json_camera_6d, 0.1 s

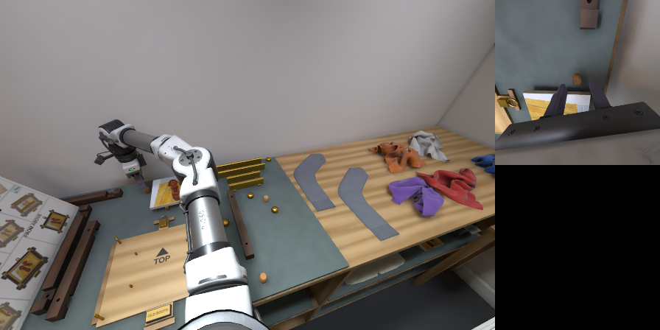R -421 67 732, 2 77 64, -53 -53 66, 42. Base. Camera 1431, 0 -77 -64
{"arm": {"position": [-0.421, 0.067, 0.732], "rotation": [-0.848, 0.349, -0.398, -0.530, -0.532, 0.661], "gripper": 0.042}, "base": [0.000, 0.000, 0.000]}

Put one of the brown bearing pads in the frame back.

{"arm": {"position": [-0.419, 0.071, 0.737], "rotation": [-0.847, 0.350, -0.399, -0.531, -0.532, 0.660], "gripper": 0.042}, "base": [0.000, 0.000, 0.000]}
